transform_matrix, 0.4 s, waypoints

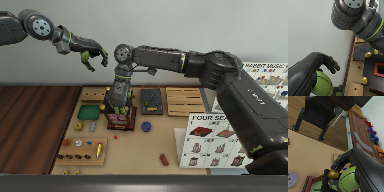R 355 83 215, 1 -1 -100, -94 33 -1, 20, tips 15 27 125, 24 62 126, 6 61 126, -10 40 66, -21 39 59. L 500 197 323, 1 -2 -100, -64 77 -2, 37, tips 15 -21 124, 24 -73 126, 6 -72 125, -10 -41 66, -21 -39 60. Base. Head 0 55. Camera 96 2 681, 57 0 -82, 0 -100 0
right matrix: -0.327 -0.945 0.009 0.355 -0.945 0.327 -0.007 0.083 0.004 -0.010 -1.000 0.215; gripper: 0.020; thumb: 0.015 0.027 0.125; index: 0.024 0.062 0.126; middle: 0.006 0.061 0.126; ring: -0.010 0.040 0.066; little: -0.021 0.039 0.059
left matrix: -0.767 -0.642 0.010 0.500 -0.642 0.766 -0.015 0.197 0.002 -0.018 -1.000 0.323; gripper: 0.037; thumb: 0.015 -0.021 0.124; index: 0.024 -0.073 0.126; middle: 0.006 -0.072 0.125; ring: -0.010 -0.041 0.066; little: -0.021 -0.039 0.060
base: 0.000 0.000 0.000
head: 0.001 0.960

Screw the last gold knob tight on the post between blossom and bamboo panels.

right matrix: -0.789 -0.614 0.004 0.355 -0.614 0.789 -0.007 0.082 0.001 -0.008 -1.000 0.214; gripper: 0.003; thumb: 0.016 0.039 0.122; index: 0.023 0.056 0.123; middle: 0.006 0.055 0.122; ring: -0.010 0.040 0.061; little: -0.020 0.040 0.055
left matrix: -0.766 -0.642 0.010 0.500 -0.642 0.766 -0.016 0.197 0.002 -0.019 -1.000 0.323; ring: -0.010 -0.041 0.065
head: -0.002 0.958
